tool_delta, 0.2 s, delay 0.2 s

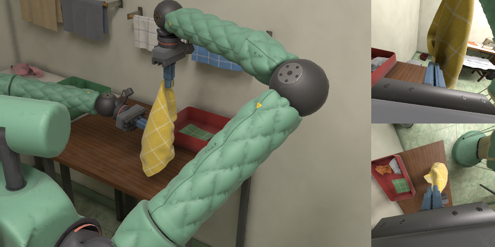R -42 523 1207, 0 100 0, -56 0 -83, 2. L -97 716 1254, 83 17 -53, -54 1 -84, 2. Camera 903, 1 48 88, 100 -2 0

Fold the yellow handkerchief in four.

R500500500500500500501 L501500502500500500501
